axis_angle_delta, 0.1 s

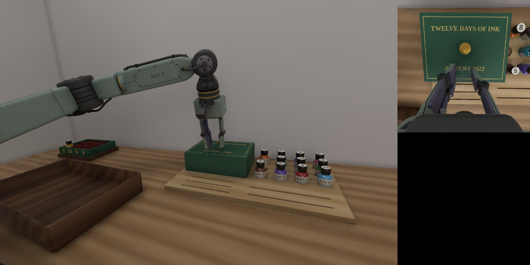R 762 -302 118, 23 0 -97, -1 -100 -1, 33. Base. Camera 184 -497 293, 89 39 -23, 38 -92 -6

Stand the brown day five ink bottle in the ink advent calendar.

position: -0.1 -5.8 -0.1; rotation: -0.51 0.86 -0.03 0.4
base: 0.0 0.0 0.0
